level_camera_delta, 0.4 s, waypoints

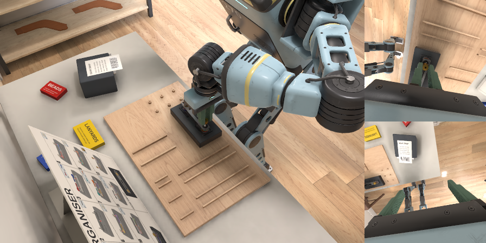R -233 521 1019, 0 100 0, -55 0 84, 110. L 43 771 634, 0 100 0, -82 0 -57, 15. Base. Camera 860, -2 78 63, 100 3 0

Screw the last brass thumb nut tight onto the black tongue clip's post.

R500500500 L500513500500500500485 B500500500
